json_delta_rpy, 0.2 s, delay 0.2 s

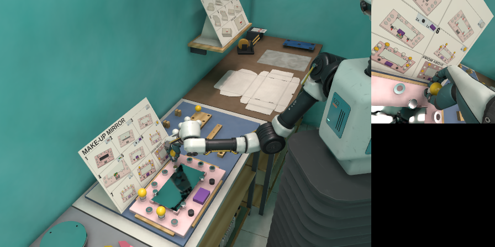R 524 -370 78, 0 0 -100, 54 -84 0, 14, tips 15 33 123, 23 60 124, 6 63 124, -10 43 56, -22 42 51. Base. Camera 574 660 1024, -8 -80 -60, -99 13 -3

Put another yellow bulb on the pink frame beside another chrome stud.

{"arm": {"position": {"x": 0.0, "y": -0.7, "z": -1.8}, "rotation": {"roll": -1.0, "pitch": 0.4, "yaw": 0.0}, "grip": 0.00}}
